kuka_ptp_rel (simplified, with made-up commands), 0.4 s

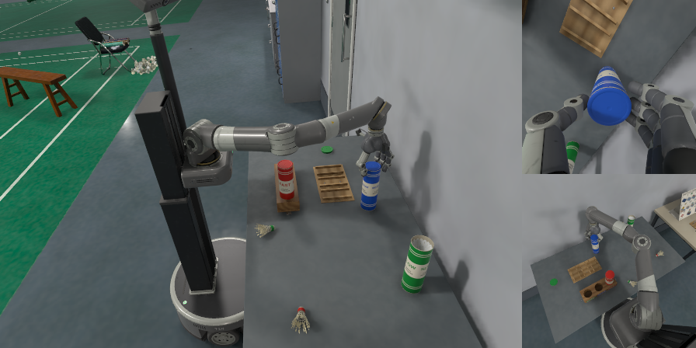R joints 36 80 85 62 136 -107 -148, 772 -49 221, 3 2 -100, 88 47 4, 66, tips 0 -46 177, 30 41 178, 0 44 179, -30 41 178. Torso joints 776. Base. Camera 351 -1265 1133, -4 81 -59, 100 -2 -9

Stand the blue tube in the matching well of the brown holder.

GRIP(65.7)
SET_thumb({thumb_x 0.0, thumb_y -1.7, thumb_z 0.0})
SET_index({index_x 0.0, index_y -5.6, index_z 0.1})
SET_middle({middle_x 0.0, middle_y 1.6, middle_z 0.0})
SET_ring({ring_x 0.0, ring_y -5.6, ring_z 0.1})
